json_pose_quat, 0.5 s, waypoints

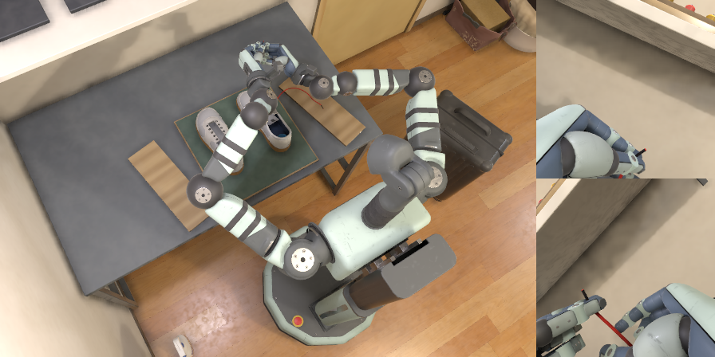R 607 12 1163, 43 89 13, 90 -43 0, 7, tips 13 25 105, 13 54 105, 6 36 63, -8 34 56. L 605 7 1203, 49 -83 -27, -86 -51 -1, 0, tips 11 -36 105, 14 -43 105, 5 -38 57, -8 -35 50. Base. Camera -35 455 2260, 26 -23 -94, -52 -85 6
{"right": {"position": [0.607, 0.012, 1.163], "rotation": [0.400, -0.557, -0.352, -0.637], "gripper": 0.007, "thumb": [0.013, 0.025, 0.105], "index": [0.013, 0.054, 0.105], "middle": [0.006, 0.036, 0.063], "ring": [-0.008, 0.034, 0.056]}, "left": {"position": [0.605, 0.007, 1.203], "rotation": [0.296, 0.690, -0.399, 0.527], "gripper": 0.000, "thumb": [0.011, -0.036, 0.105], "index": [0.014, -0.043, 0.105], "middle": [0.005, -0.038, 0.057], "ring": [-0.008, -0.035, 0.050]}, "base": [0.000, 0.000, 0.000]}

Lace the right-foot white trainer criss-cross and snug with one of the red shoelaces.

{"right": {"position": [0.607, 0.012, 1.162], "gripper": 0.000, "thumb": [0.013, 0.037, 0.105], "index": [0.014, 0.045, 0.106], "middle": [0.006, 0.037, 0.062]}, "left": {"position": [0.605, 0.006, 1.203], "rotation": [0.295, 0.689, -0.401, 0.527], "thumb": [0.013, -0.046, 0.103], "index": [0.015, -0.034, 0.103], "middle": [0.005, -0.037, 0.056], "ring": [-0.008, -0.034, 0.050]}}
